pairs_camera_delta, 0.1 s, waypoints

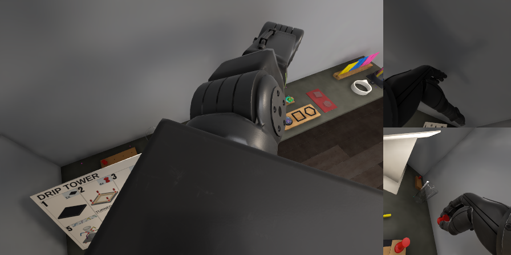R 49 -20 808, -46 30 84, -87 -33 -36, 4, tips 13 29 104, 20 47 105, 5 45 105, -8 35 47, -18 35 42. L -409 49 146, -56 -11 82, 54 -80 26, 81, tips 13 10 103, 18 -89 104, 3 -90 105, -11 -90 102, -24 -88 86. Base. Head -69 59. Camera 812, 0 -51 -86

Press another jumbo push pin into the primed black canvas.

R: position x=+59 y=-4 z=+19 rotation rx=-5.6 ry=+12.1 rz=+5.6 grip=-4 thumb thumb_x=+1 thumb_y=+12 thumb_z=-4 index index_x=-2 index_y=-7 index_z=-3 middle middle_x=+0 middle_y=-5 middle_z=-2 ring ring_x=+0 ring_y=-1 ring_z=+1 little little_x=+1 little_y=-1 little_z=+1 | L: position x=+0 y=+0 z=+1 | base forward=+0 left=+0 turn_left=+0.1 | head pan=+0.1 tilt=+0.0
